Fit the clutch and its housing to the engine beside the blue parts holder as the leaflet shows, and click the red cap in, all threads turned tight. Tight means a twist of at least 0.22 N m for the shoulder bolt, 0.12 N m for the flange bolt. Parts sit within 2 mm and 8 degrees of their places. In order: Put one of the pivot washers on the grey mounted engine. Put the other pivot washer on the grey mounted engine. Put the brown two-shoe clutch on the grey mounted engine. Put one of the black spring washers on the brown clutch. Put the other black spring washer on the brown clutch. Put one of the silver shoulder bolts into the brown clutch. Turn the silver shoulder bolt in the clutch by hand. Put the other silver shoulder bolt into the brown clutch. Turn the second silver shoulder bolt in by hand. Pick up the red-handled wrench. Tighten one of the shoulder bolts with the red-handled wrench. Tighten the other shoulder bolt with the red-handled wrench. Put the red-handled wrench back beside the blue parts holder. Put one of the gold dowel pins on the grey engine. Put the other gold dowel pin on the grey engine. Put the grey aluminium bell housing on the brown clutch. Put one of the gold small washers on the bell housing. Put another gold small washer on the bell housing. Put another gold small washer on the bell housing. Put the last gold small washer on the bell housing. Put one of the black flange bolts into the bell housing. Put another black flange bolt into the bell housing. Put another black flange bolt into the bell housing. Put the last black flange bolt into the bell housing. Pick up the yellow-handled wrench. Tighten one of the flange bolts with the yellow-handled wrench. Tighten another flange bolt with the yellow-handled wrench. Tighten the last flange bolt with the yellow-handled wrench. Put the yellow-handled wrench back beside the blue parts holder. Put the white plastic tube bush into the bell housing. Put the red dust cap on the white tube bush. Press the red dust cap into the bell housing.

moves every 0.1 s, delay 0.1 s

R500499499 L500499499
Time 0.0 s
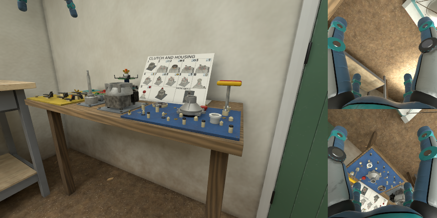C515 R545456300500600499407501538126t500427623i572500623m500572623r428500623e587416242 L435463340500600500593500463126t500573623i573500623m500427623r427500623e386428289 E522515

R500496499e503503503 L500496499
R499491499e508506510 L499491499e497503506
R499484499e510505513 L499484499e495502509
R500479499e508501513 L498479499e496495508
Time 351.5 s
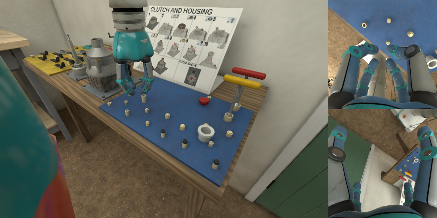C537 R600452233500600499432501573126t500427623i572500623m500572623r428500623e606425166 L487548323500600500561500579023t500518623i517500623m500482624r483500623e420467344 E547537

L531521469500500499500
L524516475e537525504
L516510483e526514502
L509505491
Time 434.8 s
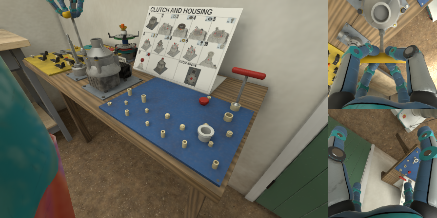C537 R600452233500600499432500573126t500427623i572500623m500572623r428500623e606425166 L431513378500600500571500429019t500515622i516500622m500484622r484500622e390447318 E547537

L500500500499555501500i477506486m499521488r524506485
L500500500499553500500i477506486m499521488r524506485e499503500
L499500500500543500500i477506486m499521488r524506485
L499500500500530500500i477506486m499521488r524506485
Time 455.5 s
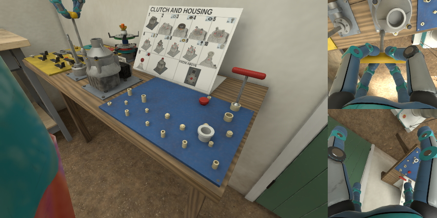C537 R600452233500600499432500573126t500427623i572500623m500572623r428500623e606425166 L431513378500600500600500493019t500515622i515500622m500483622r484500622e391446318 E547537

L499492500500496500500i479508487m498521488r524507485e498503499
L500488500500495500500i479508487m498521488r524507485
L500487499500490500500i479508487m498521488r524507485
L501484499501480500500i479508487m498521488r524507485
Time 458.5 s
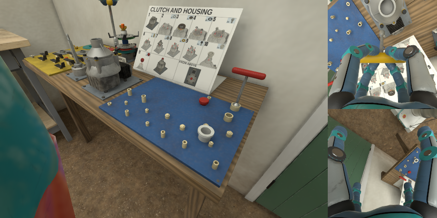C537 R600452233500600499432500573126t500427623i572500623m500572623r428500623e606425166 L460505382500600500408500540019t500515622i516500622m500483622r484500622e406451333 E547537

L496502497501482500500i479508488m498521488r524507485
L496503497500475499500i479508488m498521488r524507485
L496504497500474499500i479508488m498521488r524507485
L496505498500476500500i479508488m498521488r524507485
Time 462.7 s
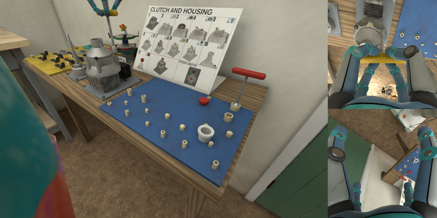C537 R600452233500600499432500573126t500427623i572500623m500572623r428500623e606425166 L457512381500600500598500519019t500515622i516500622m500483622r484500622e403452332 E547537

L499499500499556501500t499483490i480508488m497521488r524507485
L499499499500556501500t499483490i480508488m497521488r524507485
L499499499500555500500t499483490i480508488m497521488r524507485
L499499500500555500500t499483490i480508488m497521488r524507485
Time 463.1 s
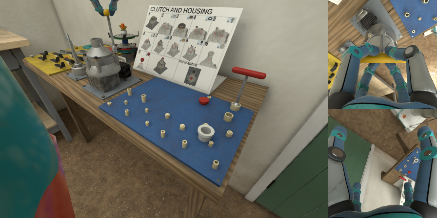C537 R600451233500600499432500573126t500427623i572500623m500572623r428500623e606425166 L457512381500600500581500441019t500515622i516500622m500483622r484500622e404451332 E547537

L499499500500555501500t499483490i480508488m497521488r524507485
L500499500500555501500t499483490i480508488m497521488r524507485
L500499499499555501500t499483490i480508488m497521487r524507485
L500499499499552501500t499483490i480508488m497521487r524507485
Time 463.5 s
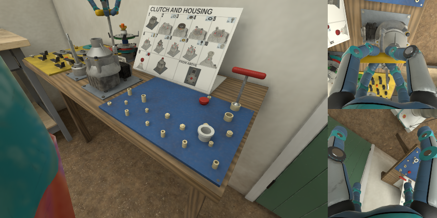C537 R600451233500600499432500573126t500427623i572500623m500572623r428500623e606425166 L457512381500600500513500401019t500515622i516500622m500483622r484500622e403451332 E547537

L499499500500543500500t499483490i480508488m497521488r524507485
L499499500500530500500t499483490i480508488m497521488r524507485
Lt499483490i480508489m497521488r524507485
L500498500500500500500t499483490i480508489m497521488r524507485
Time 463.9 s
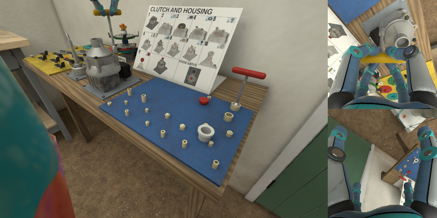C537 R600451233500600499432500573126t500427623i572500623m500572623r428500623e606425166 L457512381500600500459500409019t500515622i516500622m500483622r484500622e403452332 E547537

L500496500500495500500t499483490i480508489m497521488r524507485
L500493499500492500500t499483490i480508488m497521488r524507485
L500494499501479500500t499483490i480508488m497521488r524507485
L499496499501464500500t499483490i480508488m497521488r524507485
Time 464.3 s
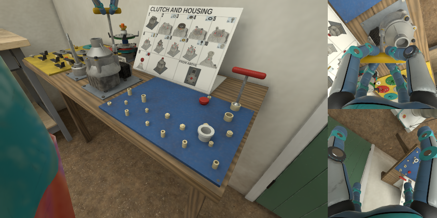C537 R600451233500600499432500573126t500427623i572500623m500572623r428500623e606425166 L457511381500600500469500405019t500515622i516500622m500483622r484500622e403452332 E547537

L499498500500453499500t499483490i480508488m497521488r524507485
L499498500500446499500t499483490i480508488m497521488r524507485
L499498499500443499500t499483490i480508488m497521488r524507485
L499498499501443500500t499483490i480508488m497521488r524507485
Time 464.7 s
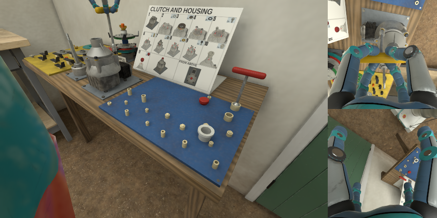C537 R600451233500600499432500573126t500427623i572500623m500572623r428500623e606425166 L457510381500600500539500408019t500515622i516500622m500483622r484500622e403452332 E547537

L500498500501443500500t499483490i480508488m497521488r524507485
L500498500501443499500t499483490i480508488m497521488r524507485e501497500
L499499500500442499500t499483490i480508488m497521488r524507485
L499498499500442499500t499483490i480508488m497521488r524507485
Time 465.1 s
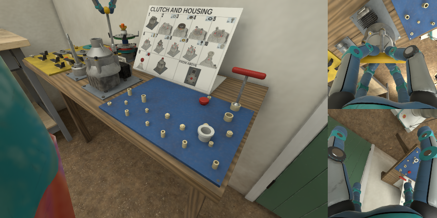C537 R600452233500600499432500573126t500427623i572500623m500572623r428500623e606425166 L457510381500600500595500468019t500515622i516500622m500483622r484500622e403451332 E547537

L499499499500442500500t499483490i480508489m497521488r524507485
L500498499501443500500t499483490i480508489m497521488r524507485
L500498499501443500500t499483490i480508488m497521488r524507485
L499498500501442499500t499483490i480508488m497521488r524507485
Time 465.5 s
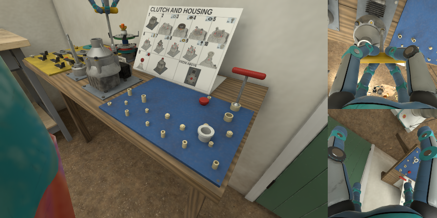C537 R600452233500600499432501573126t500427623i572500623m500572623r428500623e606425166 L457511381500600500587500550019t500515622i516500622m500483622r484500622e404451332 E547537

L499499500500442499500t499483490i480508488m497521488r524507485
L499499499500443500500t499483490i480508488m497521488r524507485
L500498499500443500500t499483490i480508488m497521488r524507485
L500498500501442500500t499483490i480508489m497521488r524507485
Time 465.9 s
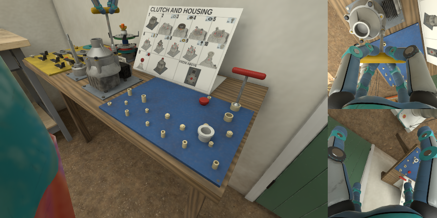C537 R600452233500600499432500573126t500427623i572500623m500572623r428500623e606425166 L457511381500600499520501598019t500515622i516500622m500483622r484500622e403451332 E547537

L499498500501442499500t499483490i480508489m497521488r524507485
L499499499501443499500t499483490i480508488m497521488r524507485
L499499499500443500500t499483490i480508488m497521488r524507485
L500498499500442500500t499483490i480508488m497521488r524507485
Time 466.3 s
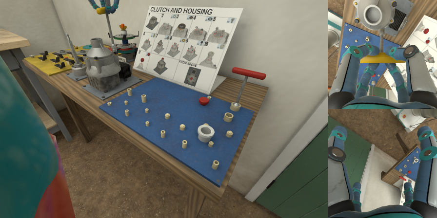C537 R600452233500600499432500573126t500427623i572500623m500572623r428500623e606425166 L457511381500600500439500580019t500515622i516500622m500483622r484500622e403451331 E547537

L500498500500442499500t499483490i480508489m497521488r524507485
L499498500501445499500t499483490i480508489m497521488r524507485e501496499
L499499499500455500500t499483490i480508489m497521488r524507485
L500498499500467500500t499483490i480508488m497521488r524507485
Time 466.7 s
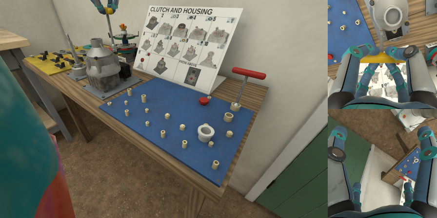C537 R600452233500600499432501573126t500427623i572500623m500572623r428500623e606425166 L457510381500600501401500510019t500515622i516500622m500483622r484500622e403451331 E547537

L500499499500482500500t499483490i480508488m497521488r524507485
L500498500t499483490i480508488m497521488r524507485
L499498500500499500500t499483490i480508489m497521488r524507485
Lt499483490i480508489m497521488r524507485
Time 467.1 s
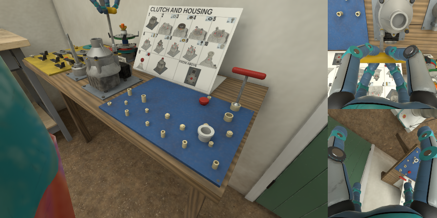C537 R600452233500600499432500573126t500427623i572500623m500572623r428500623e606425166 L457511381500600500401500487019t500515622i516500622m500483622r484500622e403451331 E547537

Lt499483490i480508489m497521488r524507485
L500499499t499483490i480508488m497521488r524507485
Lt499483490i480508488m497521488r524507485
L500500499t499483490i480508488m497521488r524507485
L499502499t499483490i480508489m497521488r524507485
L499503499t499483490i480508489m497521488r524507485
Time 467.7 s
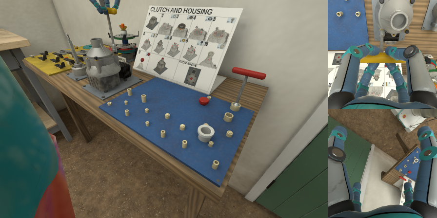C537 R600452233500600499432500573126t500427623i572500623m500572623r428500623e606425166 L457511381500600500401500487019t500515622i516500622m500483622r484500622e404451332 E547537

L499502499t499483490i480508489m497521488r524507485
L499501499t499483490i480508489m497521488r524507485
Lt499483490i480508488m497521488r524507485
Lt499483490i480508488m497521488r524507485
Lt499483490i480508489m497521488r524507485
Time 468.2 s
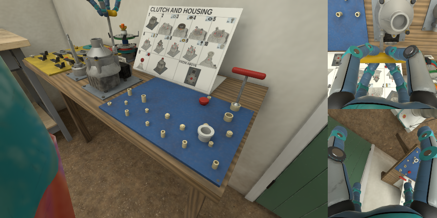C537 R600452233500600499432500573126t500427623i572500623m500572623r428500623e606425166 L457512381500600500401500487019t500515622i516500622m500483622r484500622e403451332 E547537

L500499500500501500500t499483490i480508489m497521488r524507485
L500499500500511500500t499483490i480508489m497521488r524507485
L500499500500523500500t499483490i480508489m497521488r524507485
L500499500500537500500t499483490i480508489m497521488r524507485
L500499499500548500500t499483490i480508489m497521488r524507485
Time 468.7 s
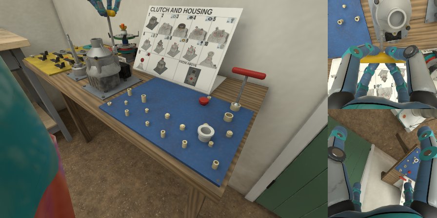C537 R600452233500600499432500573126t500427623i572500623m500572623r428500623e606425166 L457512381500600500401500511019t500515622i516500622m500483622r484500622e403451332 E547537

L500499499500553500500t499483490i480508489m497521488r524507485
L500499499500555500500t499483490i480508489m497521488r524507485
L500499500500556501500t499483490i480508489m497521488r524507485
L500499500500556501500t499483490i480508489m497521488r524507485
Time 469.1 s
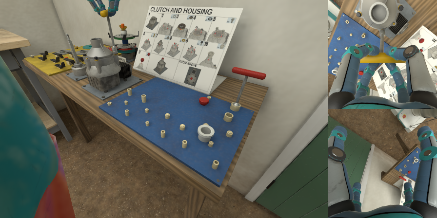C537 R600452233500600499432500573126t500427623i572500623m500572623r428500623e606425166 L457512381501600500437500578019t500515622i516500622m500483622r484500622e403451331 E547537

L499499500499555501500t499483490i480508489m497521488r524507485
L499499499499555500500t499483490i480508489m497521488r524507485
L500499499499555500500t499483490i480508489m497521488r524507485
L499499499500555500500t499483490i480508489m497521488r524507485
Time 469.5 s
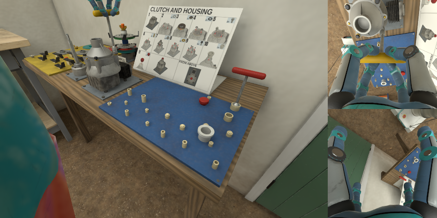C537 R600452233500600499432500573126t500427623i572500623m500572623r428500623e606425166 L457512381500600500514500599019t500515622i516500622m500483622r484500622e403451332 E547537

L499499500500556500500t499483490i480508489m497521488r524507485
L499499500500556501500t499483490i480508489m497521488r524507485
L500499499500555501500t499483490i480508489m497521488r524507485
L500499499499555501500t499483490i480508489m497521488r524507485
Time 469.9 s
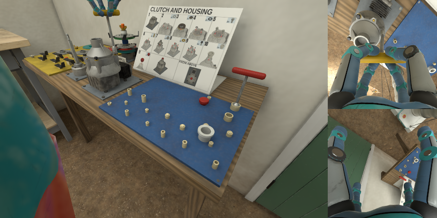C537 R600452233500600499432500573126t500427623i572500623m500572623r428500623e606425166 L457512381500600500582500557019t500515622i516500622m500483622r484500622e403452332 E547537

L499499500499556500500t499483490i480508489m497521488r524507485
L499499500500556500500t499483490i480508489m497521488r524507485
L499499499500555500500t499483490i480508489m497521488r524507485e500497499
L499499499500555501500t499483490i480508489m497521488r524507485
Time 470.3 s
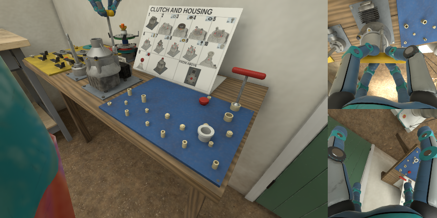C537 R600452233500600499432500573126t500427623i572500623m500572623r428500623e606425166 L457512381500600500598500479019t500515622i516500622m500483622r484500622e403452332 E547537

L500499500500556501500t499483490i480508489m496521488r524507485
L499499500499556501500t499483490i480508489m496521488r524507485
L499499500499555501500t499483490i480508489m496521488r524507485
L500499500500555500500t499483490i480508489m496521488r524507485
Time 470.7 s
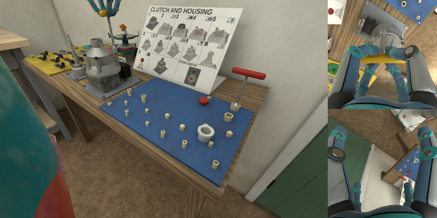C537 R600452233500600499432500573126t500427623i572500623m500572623r428500623e606425166 L457513381500600500551500414019t500515622i516500622m500483622r484500622e404452332 E547537

L500499499500555500500t499483490i480508489m496521488r524507485
L499499499500552501500t499483490i480508489m496521488r524507485
L499499500500543501500t499483490i480508489m496521488r524507485
L500499500500531500500t499483490i480508489m496521488r524507485
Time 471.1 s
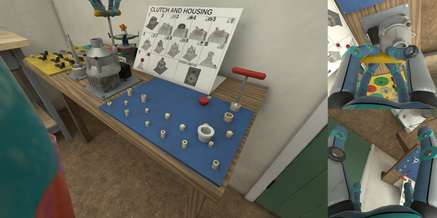C537 R600452233500600499432500573126t500427623i572500623m500572623r428500623e606425166 L457513381500600500477500403019t500515622i516500622m500483622r484500622e403452332 E547537

L500499500500514500500t499483490i480508489m496521488r524507485
L499499499500500500500t499483490i480508489m496521488r524507485
L499496499500494500500t499483490i480508489m496521488r524507485
L500494500500492500500t499483490i480508489m496521488r524507485
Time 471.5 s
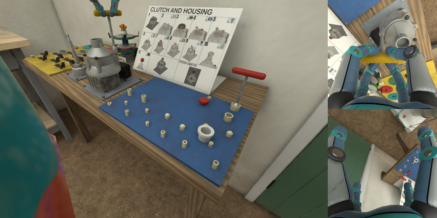C537 R600452233500600499432500573126t500427623i572500623m500572623r428500623e606425166 L457513381500600500461500408019t500515622i516500622m500483622r484500622e403452332 E547537

L500494500500480500500t499483490i480508489m496521488r524507485
L500496499500464500500t499483490i480508489m496521488r524507485
L499497499501452500500t499483490i480508489m496521488r524507485
L499498500501446500500t499483490i480508489m496521488r524507485
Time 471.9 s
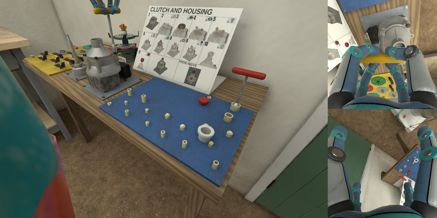C537 R600452233500600499432500573126t500427623i572500623m500572623r428500623e606425166 L457511381500600500499500400019t500515622i516500622m500483622r484500622e403452332 E547537

L499498500501443499500t499483490i480508489m496521488r524507485
L500498499501443499500t499483490i480508489m496521488r524507485
L499498499500443499500t499483490i480508489m496521488r524507485
L499499499500443499500t499483490i480508489m496521488r524507485e501496499
